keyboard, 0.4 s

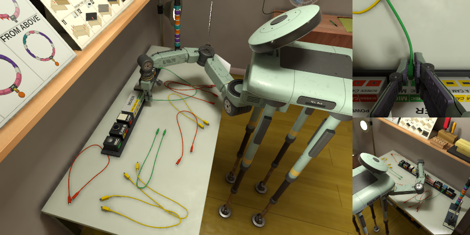R -166 913 1007, 0 100 0, -23 0 -97, 10. Base. Camera 984, 0 73 68, 100 1 0

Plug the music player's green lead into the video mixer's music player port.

> a4 f11 s10 x10
